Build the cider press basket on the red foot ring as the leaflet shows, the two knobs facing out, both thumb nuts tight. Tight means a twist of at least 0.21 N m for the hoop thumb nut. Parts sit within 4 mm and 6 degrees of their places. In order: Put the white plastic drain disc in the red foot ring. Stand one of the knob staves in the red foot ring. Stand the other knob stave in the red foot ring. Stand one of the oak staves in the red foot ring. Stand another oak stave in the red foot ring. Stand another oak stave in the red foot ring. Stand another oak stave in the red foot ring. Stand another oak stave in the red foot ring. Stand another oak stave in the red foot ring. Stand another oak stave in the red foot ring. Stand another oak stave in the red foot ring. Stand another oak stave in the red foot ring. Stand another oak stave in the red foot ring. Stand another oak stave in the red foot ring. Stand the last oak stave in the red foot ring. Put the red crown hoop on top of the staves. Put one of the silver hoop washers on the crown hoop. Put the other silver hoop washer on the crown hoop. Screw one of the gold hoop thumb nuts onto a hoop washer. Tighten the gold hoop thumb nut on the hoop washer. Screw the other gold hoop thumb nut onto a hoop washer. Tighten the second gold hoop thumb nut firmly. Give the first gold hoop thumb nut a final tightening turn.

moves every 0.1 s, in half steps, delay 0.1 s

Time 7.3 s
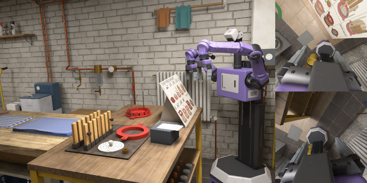C511 R610581768500600500463500593094e633533849 L610566667500600500463500593094e693525665

hold
R500496500 L500496500
R500488500e500488500 L500488500e500488500
R500476500e500476500 L500474500e500476500
R500460500e500460500 L500460500e500460500
R500446500e500450500 L502446501e499450502
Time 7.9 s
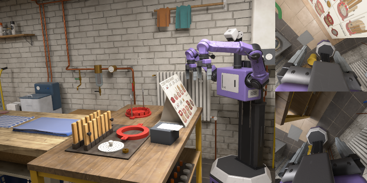C511 R610580768500600500463500593094e633532849 L610564667500600500463500593094e693524665

R500434500e504440499 L502434501e499444504
R500434500e503440499 L500434500e499442504
R502438501e503440499 L500438500e499442502
R502442501e500442500 L500442500e500442500
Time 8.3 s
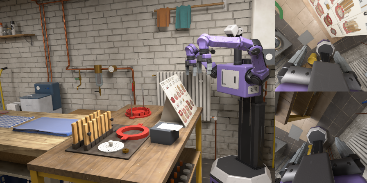C511 R610571768500600500463500593094e633524849 L610555667500600500463500593094e693516666

R500444500e500442500 L500444500e500442500
R500442500e500442500 L500442500e500442500
R500442500e500442500 L500442500e500442500
R500440500e500442500 L500440500e499442502
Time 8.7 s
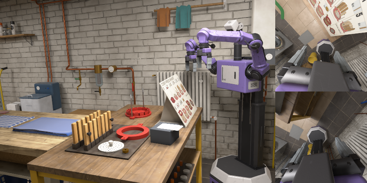C511 R610561768500600500463500593094e633514848 L610546667500600500463500593094e693506666

R500442500e500444500 L500442500e500442500
R500444500e500444500 L500444500e500442500
R500444500e500444500 L500444500e501442498
R500442500e500442500 L500442500e500442500
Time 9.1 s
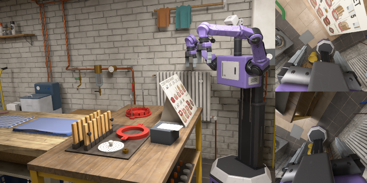C511 R610552768500600500463500593094e633505848 L610537667500600500463500593094e693497666

R502442501e500442500 L500442500e500442500
R502442501e500442500 L500442500e500442500
R502444501e500442500 L502442501e500442500
R500444500e500444500 L502444501e501442498
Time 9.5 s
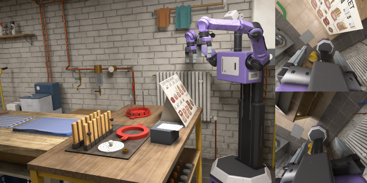C511 R610543768500600500463500593094e633496849 L610528667500600500463500593094e693488666

R500450500e497446501 L500450500e501444496
R500460500e496454501 L500462500e502450494
R500476500e496468501 L500476500e501466496
hold
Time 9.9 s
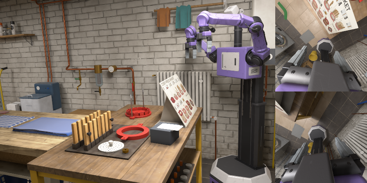C511 R610535768500600500463500593094e633488849 L610519667500600500463500593094e693480666

hold
hold
hold
B499500504
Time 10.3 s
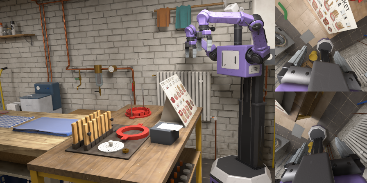C511 R610534768500600500463500593094e633486849 L610518667500600500463500593094e693477665

B498500513
B496500525
R503498497 B494500537
L504500495 B493500549
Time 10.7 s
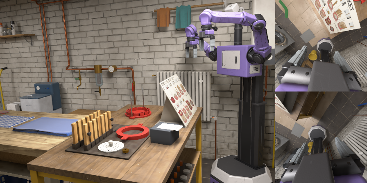C511 R611534764500600500459500591094e631486846 L616518663500600500459500591094e697477665

B491500559
L505500497 B490499567
R501500498 B488499573
L504498501 B488499578
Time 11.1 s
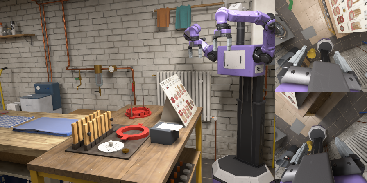C511 R616534747500600500444500583094e622486833 L638518649500600500444500583094e716477665

B487499581
R502498501 B487499583
B487499583
L502498501 B488499580
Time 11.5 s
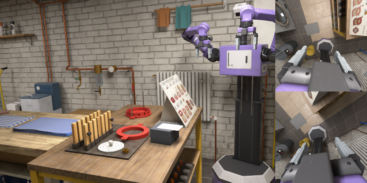C511 R628534727500600500427500568094e614486812 L672518636500600500427500568094e744477670

B488499576
B489499570
B490499562
L497500501 B492499552
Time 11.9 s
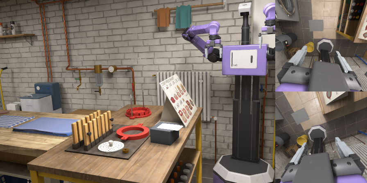C511 R642534711500600500414500551094e611486791 L705518632500600500414500551094e769477681

L496500501 B493500541
B495500530
R496500501 B497500519
L496500501
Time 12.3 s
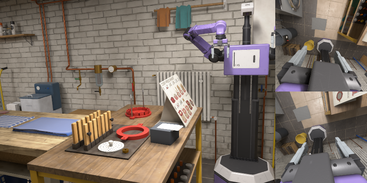C511 R651534705500600500409500541094e611486779 L722518633500600500409500541094e781477689

R496500501 L496500501 B504500502
B510500500
B517500502
B523500503
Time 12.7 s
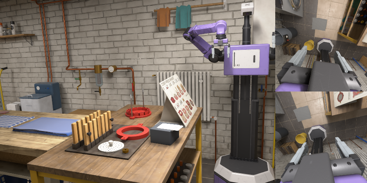C511 R650533703500600500408500540094e610486776 L722518632500600500409500540094e782477689

B529500505
B534500506
B540500507
L499500497 B546500507
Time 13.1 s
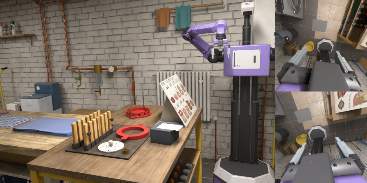C511 R646534690500600500408500539094e605486765 L718518620500600500408500539094e778477679

B551500508
B555500509
B560500510
B564501510
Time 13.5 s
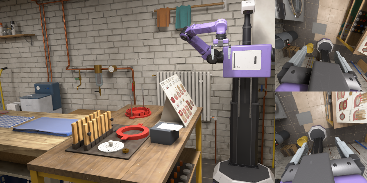C511 R639534669500600500407500537094e598486744 L713518600500600500407500537094e772477661

B568501511
B571501510
B573501509
B575501510
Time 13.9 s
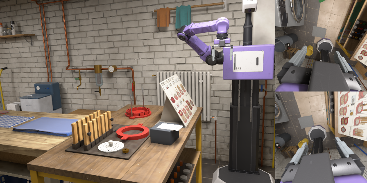C511 R632534640500600500406500534094e588486715 L708518574500600500406500534094e765477638

B577501511
B578501511
B578501511
B578501511
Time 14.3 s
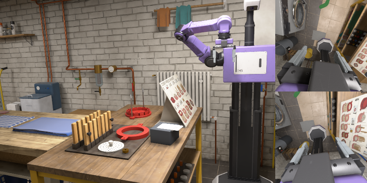C511 R624534608500600500405500531094e578486682 L702518544500600500405500531094e757477610

B578501511
B577501511
B575500510
B573500510
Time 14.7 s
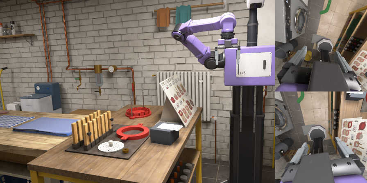C511 R617534575500600500404500528094e569486647 L697518514500600500404500528094e750477582

B571501511
B568501512
B564500509
B559500507
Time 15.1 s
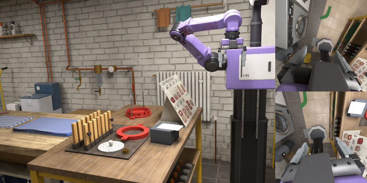C511 R611534546500600500403500525094e561486616 L693518487500600500403500525094e744477556

B555500509
B550500509
B546500507
B540500506
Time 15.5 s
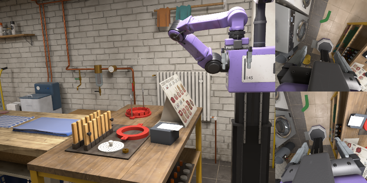C511 R608534523500600500403500523094e556486591 L691518466500600500403500523094e740477535

B535500505
B528500504
B522500504
B516500503
